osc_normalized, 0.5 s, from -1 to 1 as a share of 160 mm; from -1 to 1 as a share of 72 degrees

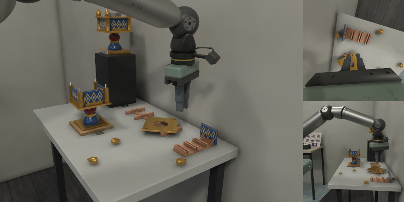R 699 -68 109, 5 1 -100, -94 -34 -5, 18. Base. Camera 230 -583 357, 55 77 -32, 82 -57 1

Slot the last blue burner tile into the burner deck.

[0.275, -0.306, -0.179, 0.009, -0.011, -0.240, 0.68, 0.000, 0.000, 0.000]
